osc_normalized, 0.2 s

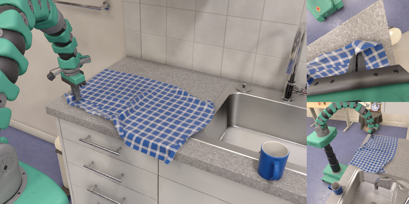R 617 248 23, 7 -1 -100, 25 97 1, 3. Camera -257 -625 713, 74 43 -51, 49 -87 -1

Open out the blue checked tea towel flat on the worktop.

[-0.057, 0.053, 0.117, -0.044, -0.179, 0.024, 0.97]
